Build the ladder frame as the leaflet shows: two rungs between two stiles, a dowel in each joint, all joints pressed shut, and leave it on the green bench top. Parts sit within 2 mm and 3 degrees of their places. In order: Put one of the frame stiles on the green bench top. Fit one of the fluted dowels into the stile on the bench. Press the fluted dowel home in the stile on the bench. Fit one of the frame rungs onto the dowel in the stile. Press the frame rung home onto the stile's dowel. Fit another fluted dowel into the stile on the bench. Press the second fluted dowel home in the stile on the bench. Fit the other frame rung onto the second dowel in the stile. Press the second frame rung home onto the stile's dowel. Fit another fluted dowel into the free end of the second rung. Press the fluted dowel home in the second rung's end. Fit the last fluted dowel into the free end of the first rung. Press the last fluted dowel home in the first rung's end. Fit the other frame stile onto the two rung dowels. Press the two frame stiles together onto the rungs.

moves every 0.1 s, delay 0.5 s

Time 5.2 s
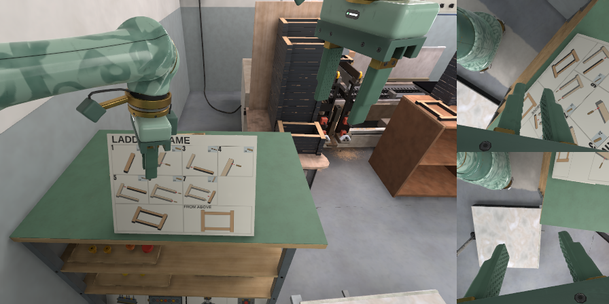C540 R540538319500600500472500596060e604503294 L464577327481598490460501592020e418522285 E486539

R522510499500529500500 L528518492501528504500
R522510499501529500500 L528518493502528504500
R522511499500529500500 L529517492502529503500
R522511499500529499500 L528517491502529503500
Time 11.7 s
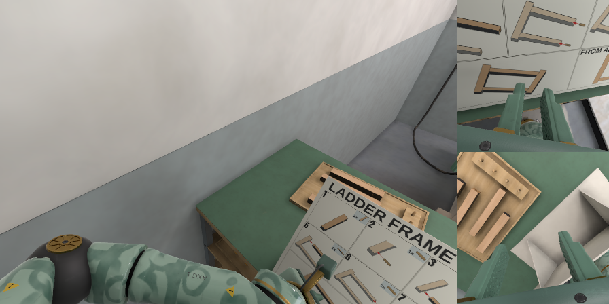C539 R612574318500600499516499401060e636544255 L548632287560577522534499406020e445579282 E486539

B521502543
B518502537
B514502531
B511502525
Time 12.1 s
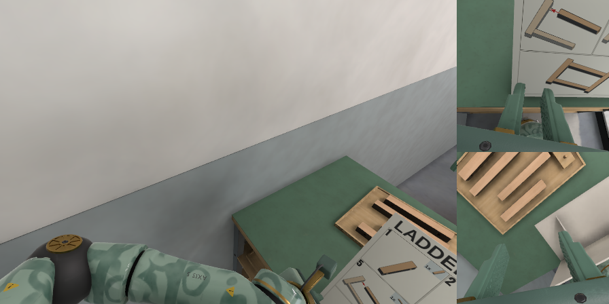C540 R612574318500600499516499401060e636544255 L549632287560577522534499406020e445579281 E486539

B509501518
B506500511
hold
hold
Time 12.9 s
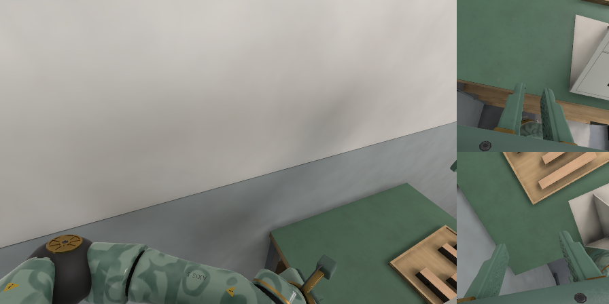C540 R612574318500600499516499401060e636544254 L549632287560577521534499406020e445579281 E486539

E481507
E452519
E418533
E393543
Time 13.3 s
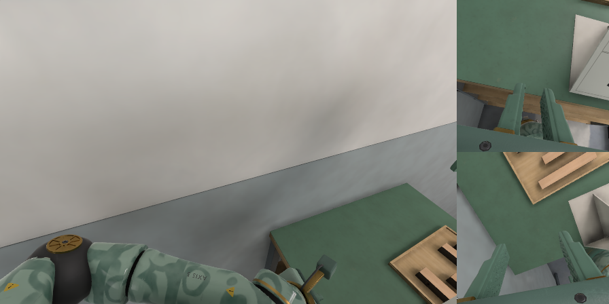C540 R612574318500600499516499401060e636544255 L549632287560577522534499406020e445579281 E486539

E384547
E395542
E426530
hold
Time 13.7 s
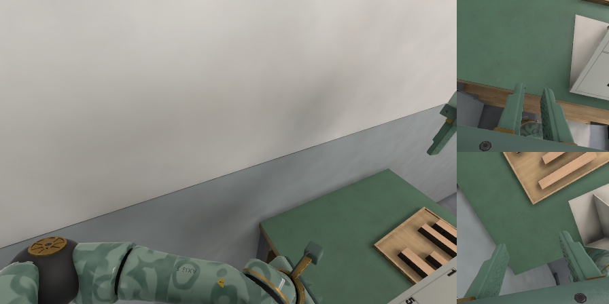C543 R597573335500600499530499405060e630543276 L539631295556577531548499412020e437577273 E477543

hold
hold
hold
hold
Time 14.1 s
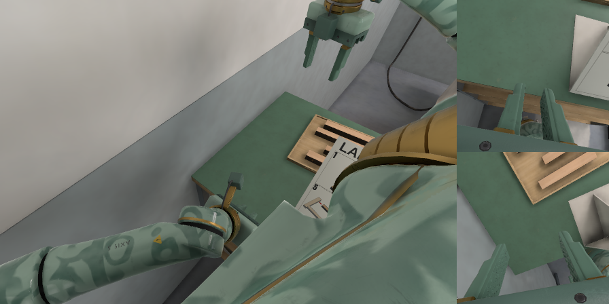C553 R541569368500600499568499427060e597539330 L506627307538577552581499442020e424573244 E452553

hold
R500500501 L499500499
R499500507500501500500 L494502498
R498500516500503500500 L486506497
R497500531500505500500 L474511495
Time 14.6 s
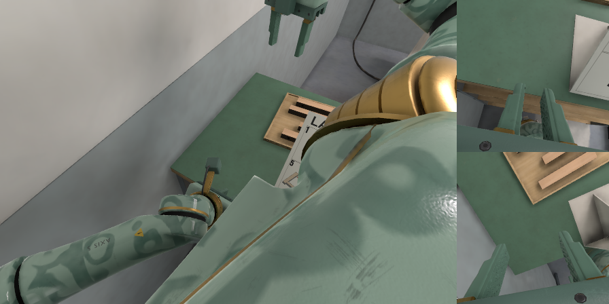C555 R533569371500600499573499431060e591538335 L501627308534577554585499447020e423573239 E448554

R496501543500506500500 L465514493501500500500
R497503550501508500500 L460516493
R500506553501511500500 L461516493501500499500
R505511552501513500500 L470512494
R510516550501516500481 L480509496501500500500
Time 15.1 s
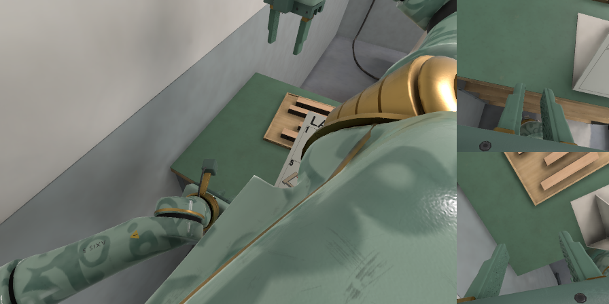C555 R532569376500600499571499429060e588537338 L497628307534577554585500447020e419573236 E448554

R517522545502518499500 L491504498
R523527540502521499500 L497502499
R529531530502522500500
R534534520502523500500
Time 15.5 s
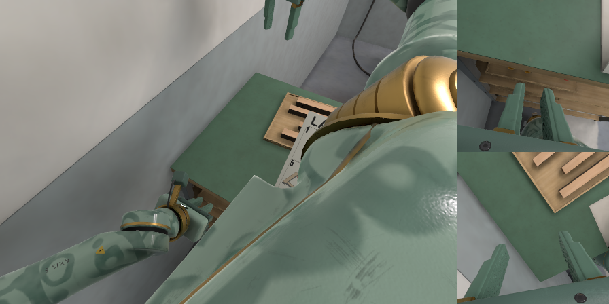C555 R532571397500600498561499420060e577532346 L482635304535576555585500447020e410572228 E448554

R538537510502524500500
R539538502501523500500
R540538495501522500500
R540537490501521500500
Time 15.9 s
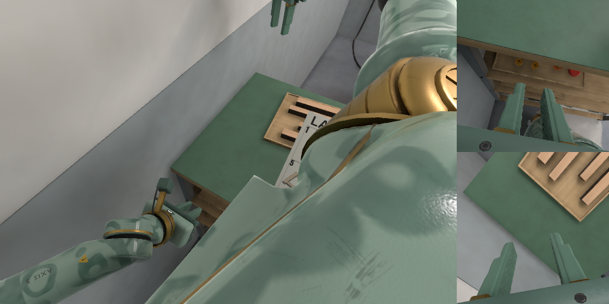C555 R538579413500600498541498409041e570531349 L478636303535575556585500447020e409572226 E448554

R539536485501520500500
R538535482501518500500
R538534479501517500500
R537533477500516500500
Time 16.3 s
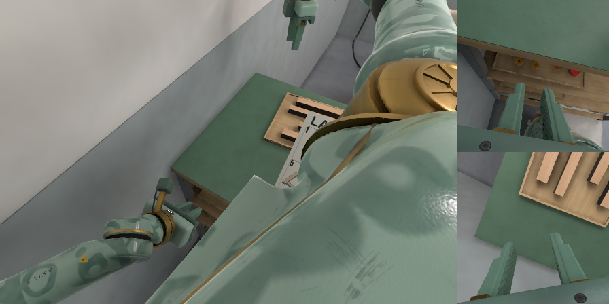C555 R552594418500600499509499400041e571535349 L478636303535575556585500447020e409572226 E448554

R533531477500515501500
R528528480500513500500
R520521486500508500500
R512514492500504500500
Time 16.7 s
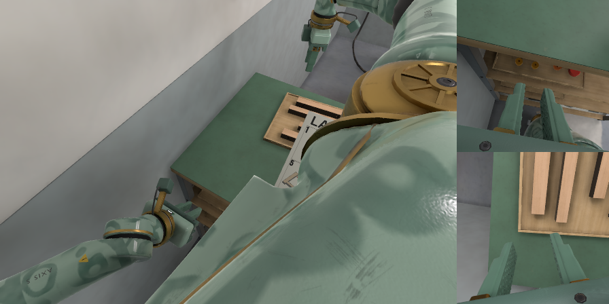C555 R570612412500600500477500403041e583537342 L478636303535575556585500447020e409572226 E448554

R505507496501502500500
hold
hold
hold
